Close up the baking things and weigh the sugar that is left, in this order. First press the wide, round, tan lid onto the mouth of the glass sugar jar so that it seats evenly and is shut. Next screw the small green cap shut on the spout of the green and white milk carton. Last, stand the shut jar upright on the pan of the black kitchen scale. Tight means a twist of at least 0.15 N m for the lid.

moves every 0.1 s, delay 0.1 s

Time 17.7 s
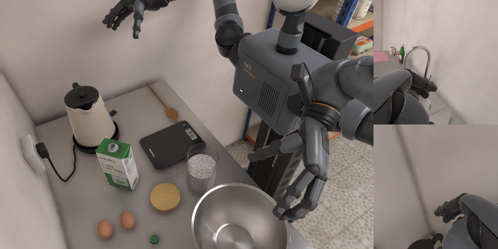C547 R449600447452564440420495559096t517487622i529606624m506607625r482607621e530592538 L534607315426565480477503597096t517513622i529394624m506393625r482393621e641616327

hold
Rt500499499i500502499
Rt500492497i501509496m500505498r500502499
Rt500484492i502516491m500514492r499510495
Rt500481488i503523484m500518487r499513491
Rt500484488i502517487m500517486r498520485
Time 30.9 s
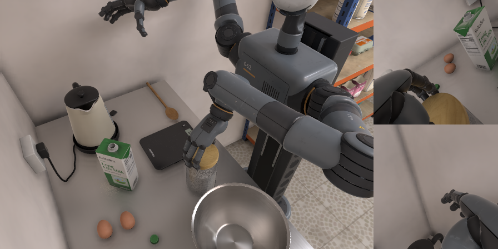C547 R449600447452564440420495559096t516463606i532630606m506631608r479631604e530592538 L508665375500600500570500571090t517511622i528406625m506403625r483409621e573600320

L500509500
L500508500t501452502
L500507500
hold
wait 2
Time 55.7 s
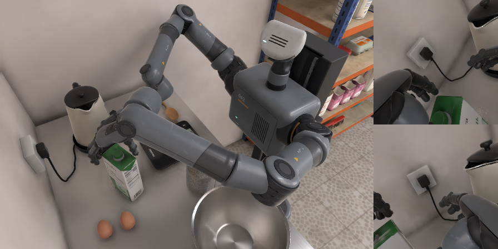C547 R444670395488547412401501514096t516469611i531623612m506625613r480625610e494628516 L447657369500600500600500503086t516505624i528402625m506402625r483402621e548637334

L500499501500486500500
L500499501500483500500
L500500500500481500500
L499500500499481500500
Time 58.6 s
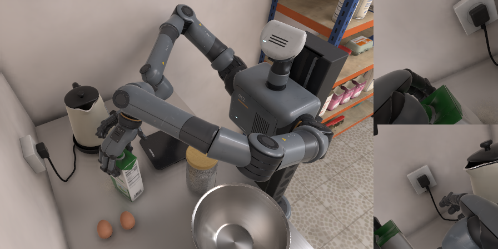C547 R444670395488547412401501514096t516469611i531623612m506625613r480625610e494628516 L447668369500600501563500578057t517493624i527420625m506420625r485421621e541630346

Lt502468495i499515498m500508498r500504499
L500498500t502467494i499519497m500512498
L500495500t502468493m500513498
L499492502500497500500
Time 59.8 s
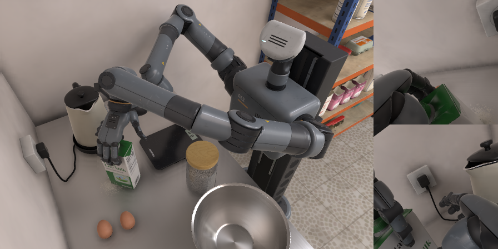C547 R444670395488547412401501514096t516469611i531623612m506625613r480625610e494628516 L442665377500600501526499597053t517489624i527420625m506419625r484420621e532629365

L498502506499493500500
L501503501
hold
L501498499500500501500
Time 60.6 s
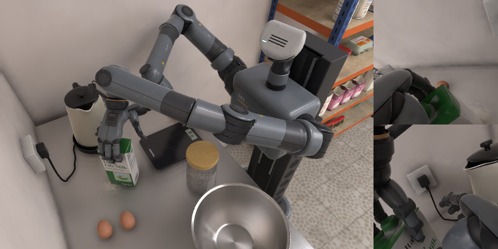C547 R444670395488547412401501514096t516469611i531623612m506625613r480625610e494628516 L441666379500600500516500599053t517489624i527420625m506419625r484420621e529631373

L502497500
hold
hold
hold
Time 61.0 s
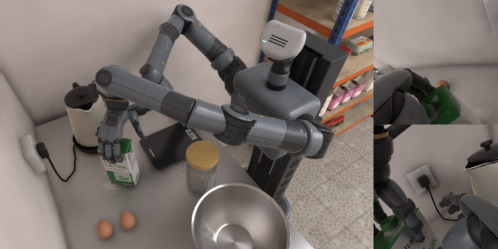C547 R444670395488547412401501514096t516469611i531623612m506625613r480625610e494628516 L442666379500600500516500599053t517489624i527420625m506419625r484420621e529631373

L501500500
L501501500
L501502500500499500500
L501501500
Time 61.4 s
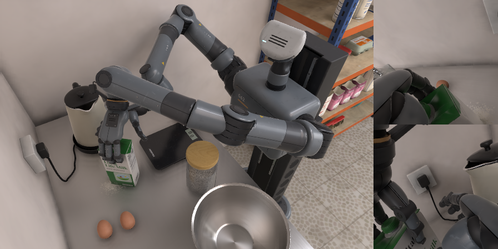C547 R444670395488547412401501514096t516469611i531623612m506625613r480625610e494628516 L442667379500600500516500599053t517489624i527420625m506419625r484420621e529632373

L501500500
hold
hold
L500498500
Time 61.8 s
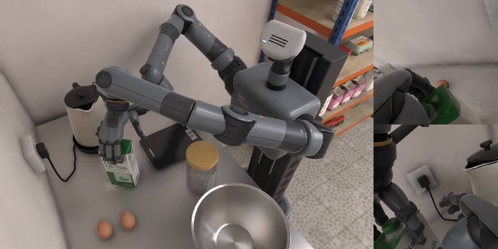C547 R444670395488547412401501514096t516469611i531623612m506625613r480625610e494628516 L442667379500600500516500599053t517489624i527420625m506419625r484420621e529632373

hold
hold
hold
hold
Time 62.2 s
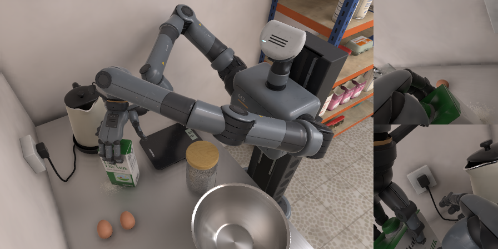C547 R444670395488547412401501514096t516469611i531623612m506625613r480625610e494628516 L442667379500600500516500599053t517489624i527420625m506419625r484420621e529632373

hold
hold
hold
L501500500t501477497i499513498m500509498r500503500
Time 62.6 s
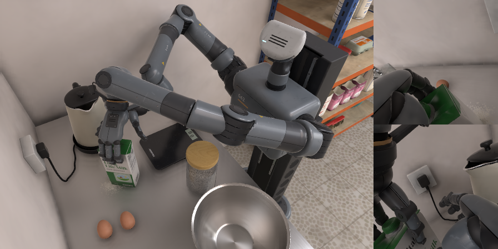C547 R444670395488547412401501514096t516469611i531623612m506625613r480625610e494628516 L442667379500600500516500599053t517489624i527420625m506419625r484420621e529632373

Lt500493500i500504500m500503500r500501500
L501501501t500501500i500499500m500499500r500499500
Lt500501500i500498500m500498500r500498500
Lt500501500i500498500m500498500r500498500
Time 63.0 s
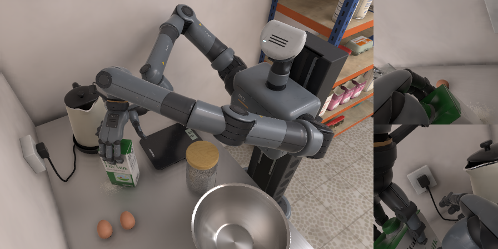C547 R444670395488547412401501514096t516469611i531623612m506625613r480625610e494628516 L442667378500600500515500599056t517492624i527419625m506419625r484419621e529632373

Lt500501500i500498500m500498500r500497500
Lt500505500i501495500m500494500r499494500
Lt500509500i501488500m500488500r499489500
hold
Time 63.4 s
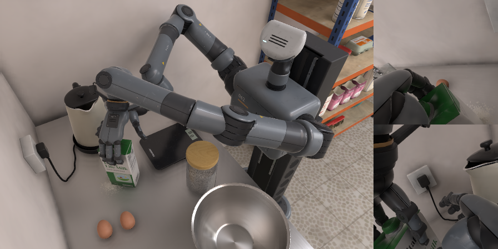C547 R444670395488547412401501514096t516469611i531623612m506625613r480625610e494628516 L442668379500600500516500599065t517495624i527414625m506413625r484414621e529632373

Li501495500m500495500
Lt500501500r500498500
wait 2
L500499500
L500497500
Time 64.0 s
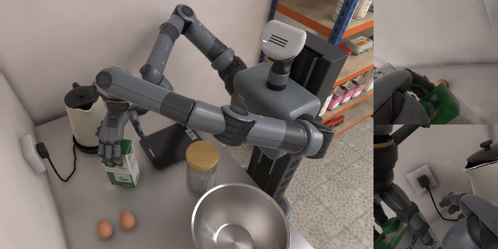C547 R444670395488547412401501514096t516469611i531623612m506625613r480625610e494628516 L442668379500600500516500599079t517501624i528406625m506405625r483406621e528632373

L501490500
L501483500
L501475500500502500500
L502471500500503500500
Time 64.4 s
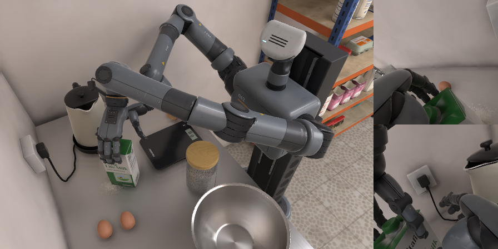C547 R444670395488547412401501514096t516469611i531623612m506625613r480625610e494628516 L442664379500600500516500599079t517501624i528406625m506406625r483406621e529631374

L502473500500503501500
L502480500500503500500
L501489500500502500500
hold
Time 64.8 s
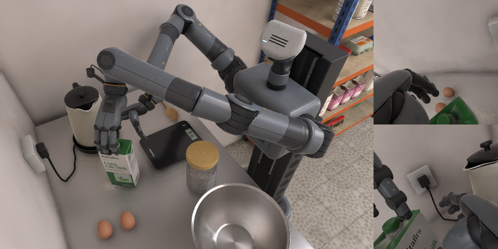C547 R444670395488547412401501514096t516469611i531623612m506625613r480625610e494628516 L443652379500600500520500598079t517501624i528406625m506406625r483406621e530627378

hold
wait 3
L500500499
L499500499
hold
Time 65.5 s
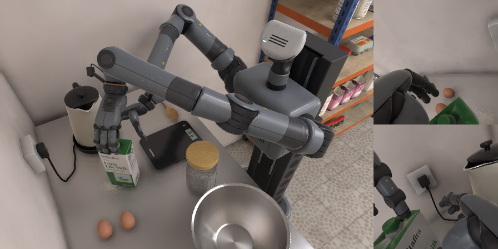C547 R444670395488547412401501514096t516469611i531623612m506625613r480625610e494628516 L443652379500600500521500598079t517501624i528406625m506406625r483406621e531626378

hold
R500500499t500500501m500499501r500498501
R499503493t500505504i499495504m500493504r501492505 Lt500495500i499505500m500505500r501506500
R498508486t500512507i499489508m500488508r501488508 Lt500489500i499511500m500511500r501512500
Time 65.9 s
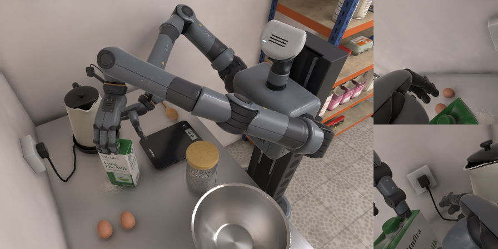C547 R444670395488547412401501514096t517469612i531623612m506624614r480623611e494628516 L442652379500600500521500598078t517501624i528406625m506406625r483406621e530626378

R498512477500501500500t500509506i499495504m500497502r501495503 Lt500489500i499511500m500511500r501512500
R498513473500502501500t500507505i500497501m500499500r500498502 Lt500490500i499511500m500512500r501512500
R498512476t500494497i500497501m500498501r500498501 Lt500490500i499510500m500506500r500505500
R498509482t500498498i500496503m500496503r500497502 Lt500492500i500505500m500506500r500505500
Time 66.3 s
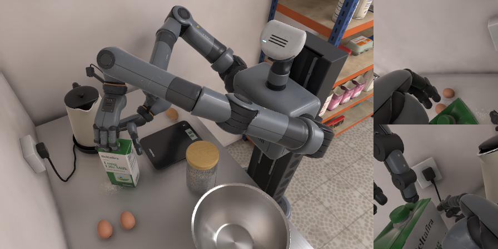C547 R443675385487546412401500515096t517480619i530615617m506617618r481616616e491625505 L442652378500600500521500598052t517488624i527420625m506420625r485421621e530626378

R499505491t500503500i500498502 Lt500498500i500503500m500504500
Rt500503500i500498502m500498502 Lt500502500m500501500
Lt500495499i500505499m500503499
Rt500504502i500495502m500497501r500497502 Lt500498500i500501500m500501500r500501500
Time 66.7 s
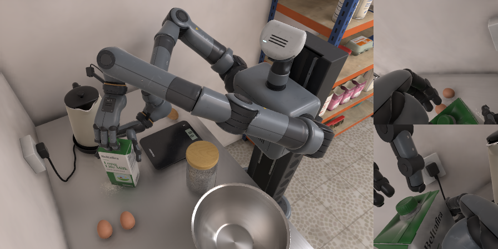C547 R442677381486546412401500515096t517480617i530612620m506613621r481613618e489624499 L442652379500600500521500598044t517485624i526424625m506423625r485424621e530626378

Rt500507503i499493503m500496501r501492503 Lt500495499i500503499m500503499
Rt500503502i499494503m500495503r500496502 Lt500501500i500498500m500500499
Rt500498499i500501500m500491503r501493502 Lt500501500m500499500
Rm500489502r501490501 Lm500499500
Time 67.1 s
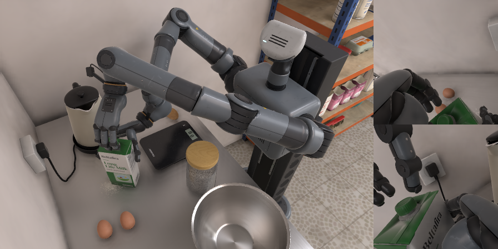C547 R442677382486546412401500515096t517482619i529608623m506609624r482607620e489624499 L442652379500600500521500598038t517481623i526426624m506426624r485425621e530626378

Ri500501499m500489500r501487501
Rm500489500r501488500
Rt500504501i500496501m500501500r500501500
Rt500511504i500493503m500502501
